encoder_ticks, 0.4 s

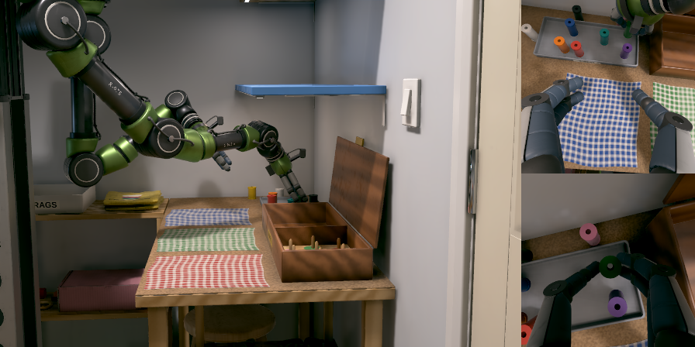R joints -36 39 55 14 -47 119, 695 196 66, 50 -7 -86, -15 -99 0, 21, tips 0 -18 145, 12 20 146, -12 21 147. L joints 21 -10 136 52 -101 77, 473 251 162, 61 0 -79, 0 -100 0, 70, tips 0 44 145, 12 -43 146, -12 -43 146. Torso joints 578. Base. Camera 406 -1711 410, 9 99 -14, 100 -9 -1
1633,2494,2673,2210,1512,3400,21,0,-18,145,12,20,146,-12,21,147,2292,1940,3600,2637,895,2930,70,0,44,145,12,-43,146,-12,-43,146,578,0,0,2048

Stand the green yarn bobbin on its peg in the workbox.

1628,2383,2942,2084,1413,3497,6,0,-8,142,12,13,144,-12,12,144,2292,1940,3600,2637,895,2930,70,0,44,145,12,-43,147,-12,-43,147,578,0,0,2048
